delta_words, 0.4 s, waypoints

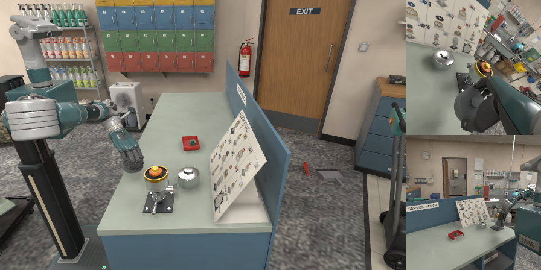R -285 512 758, -1 100 2, 77 2 -64, 69, tips 15 6 125, 21 90 125, 4 90 125, -12 84 121, -27 83 111. Base. Camera 648, 0 46 89, 100 1 0

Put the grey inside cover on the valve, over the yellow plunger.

R right 37 up 81 near 30 tipaway 1 tipleft 2 close 15t500514500i500492500m500494499r500500500l499503499
